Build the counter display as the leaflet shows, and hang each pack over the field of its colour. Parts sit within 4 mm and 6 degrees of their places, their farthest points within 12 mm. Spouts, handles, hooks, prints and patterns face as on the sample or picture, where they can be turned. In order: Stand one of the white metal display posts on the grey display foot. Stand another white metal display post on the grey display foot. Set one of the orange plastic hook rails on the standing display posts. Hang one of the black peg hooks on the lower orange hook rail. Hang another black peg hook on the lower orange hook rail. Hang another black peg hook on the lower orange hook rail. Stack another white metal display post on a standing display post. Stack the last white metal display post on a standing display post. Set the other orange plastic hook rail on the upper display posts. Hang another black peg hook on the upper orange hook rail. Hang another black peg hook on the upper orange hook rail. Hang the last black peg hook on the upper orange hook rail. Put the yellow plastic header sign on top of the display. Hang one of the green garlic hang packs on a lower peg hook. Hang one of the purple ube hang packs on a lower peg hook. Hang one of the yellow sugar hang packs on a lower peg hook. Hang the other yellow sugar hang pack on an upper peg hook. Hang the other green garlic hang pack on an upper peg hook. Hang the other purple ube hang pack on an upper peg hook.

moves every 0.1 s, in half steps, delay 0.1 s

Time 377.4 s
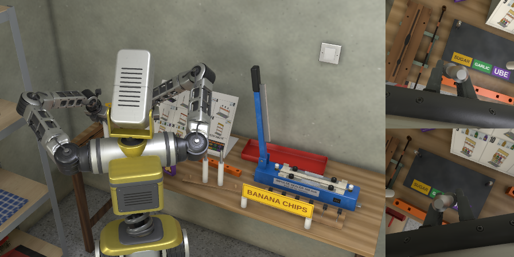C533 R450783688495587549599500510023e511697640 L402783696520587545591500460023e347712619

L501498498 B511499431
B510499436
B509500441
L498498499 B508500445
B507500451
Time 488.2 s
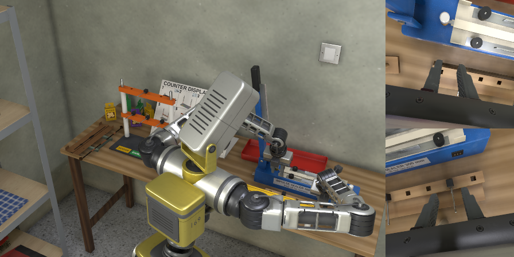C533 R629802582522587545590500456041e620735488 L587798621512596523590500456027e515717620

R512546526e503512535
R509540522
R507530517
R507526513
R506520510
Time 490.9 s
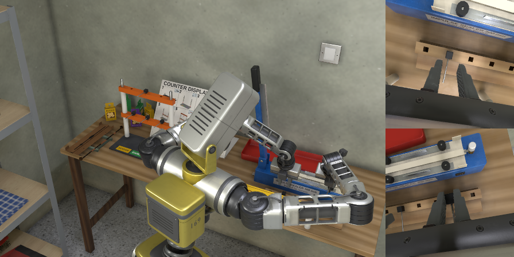C533 R633789590522586545590500456015e620729494 L592800604511596524590500457027e522719610

L502534505
L504546511e504542511
L505550512500502500500e504550511
L504544511e504540504
L505534507
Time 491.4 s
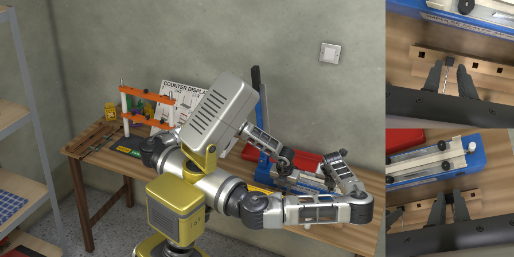C533 R633789590522586545590500456015e620729494 L593811606512597523589500455027e523727612

L504528506
L503524504e502526501
L503514504
hold
hold
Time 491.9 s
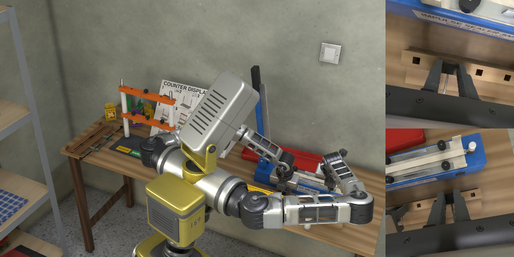C533 R633789590522587545590500456015e620729494 L593817607512597523589500455027e524734612

L498498499500500500473
hold
L500500500
hold
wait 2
L500478500
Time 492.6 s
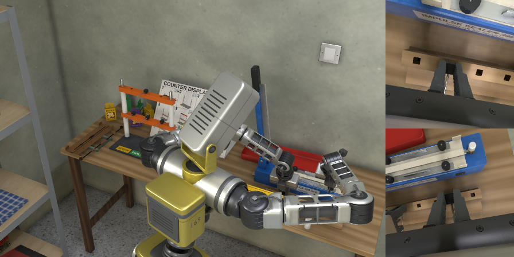C533 R633789590522586545590500456015e620729494 L593817607512597523589500455015e524733612

L497456501
L490438506
L474432512
L441438529
L409450544
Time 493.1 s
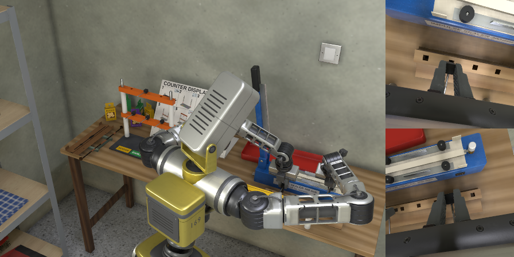C533 R634789590522586545590500456015e620729494 L589802609512596523589499455015e516721619

L395454550
L393454549
L393454549e395452546
L393454549e390458537
L393454549e382468531
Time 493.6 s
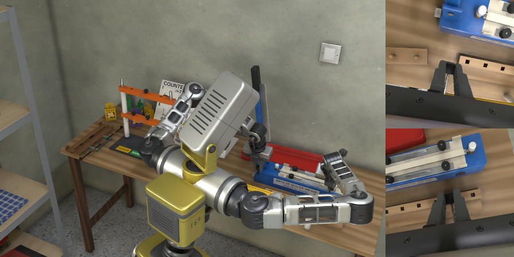C533 R633789590522586545590500456015e620729494 L560789623513596523589499455015e488707634

L392454551e377478523
L393454554e372488515
L395454557e372498506
L399454564e374510498
L402454567e380520490
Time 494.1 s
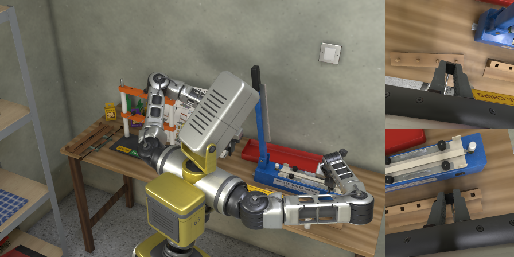C533 R633789590522586545590500456015e620729494 L531776638513596523589499455015e452705637

L404454571499500502500e389534485
L405454574e398552485
L404454575e411552480
L404454577e428540475
L406454576
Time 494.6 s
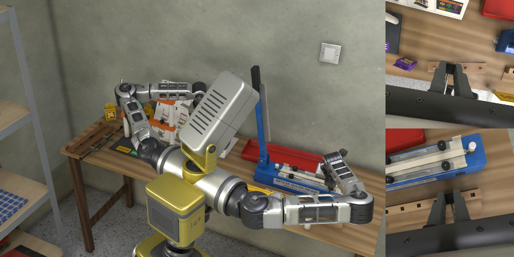C533 R633789590522586545590500456015e620729494 L505763657513597522589499455015e425717632

L406454576
L406454576
L406454576
L406454576
L406454576
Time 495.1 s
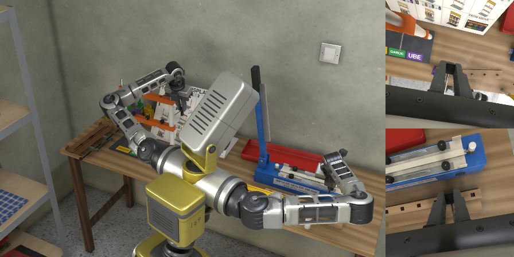C533 R633789590522586545590500456015e620729494 L482751675513597522589499455015e417723628

L408456573e501486498
L415458567501502503500
L433466554
L454478538
L477488520
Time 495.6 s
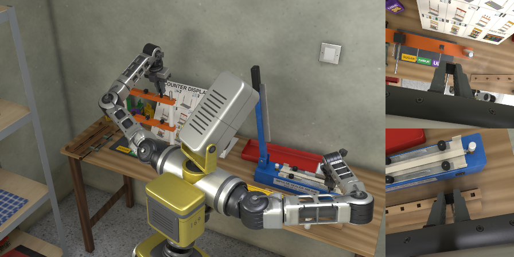C533 R633789590522586545590500456015e620729494 L459740693513597522589499454015e417721628

hold
hold
L499500502
hold
L501502503
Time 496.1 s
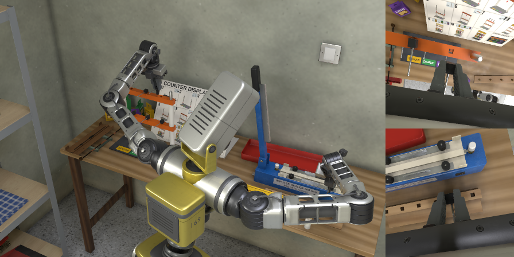C533 R633789590522586545590500456015e620729494 L456738696512597523589500454015e418719628

L510508516
L516514530501498498500
L514518525
L506522514
L502522505
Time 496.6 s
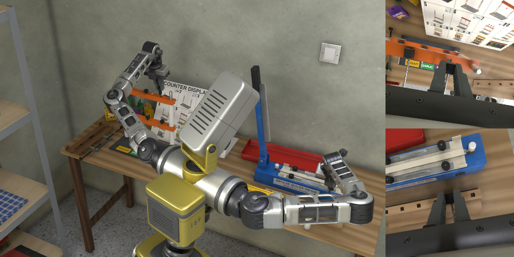C533 R633789590522586545590500456015e620729494 L459742701512597523589499455015e421718630

L502522501
L502522501
L499524502
L498524499
L500522500
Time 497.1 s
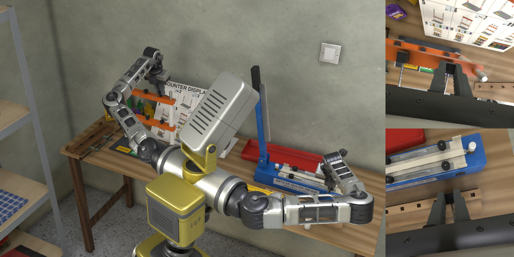C533 R633789590522586545590500456015e620729494 L459749701512597523589499455015e420721630

L500514500
hold
hold
L500504500500500500517
hold
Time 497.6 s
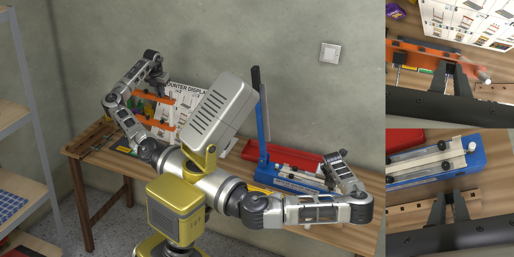C533 R633789590522586545590500456015e620729494 L459750701512596523589499455026e419722629

hold
hold
L499488497
L495466493
L503452477500504500500
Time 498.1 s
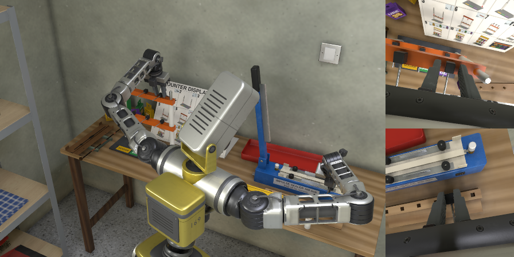C533 R633789590522586545590500456015e620729494 L459747701512596523589499455032e419722629

L520456452500512500500
L539472426500522500500
L556488405500530500500
L568502395501534498500e475518483
L575512394501536498500
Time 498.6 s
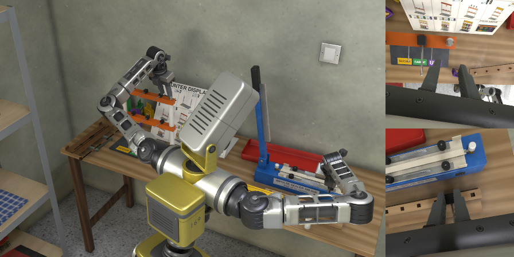C533 R633789590522587545590500456015e620729494 L471741679518596521577500436032e414724626

L582520398501536498500
L589528406499536497500
L595534413498534499500
L596540418499534497500
L597542421497534496503e532466516
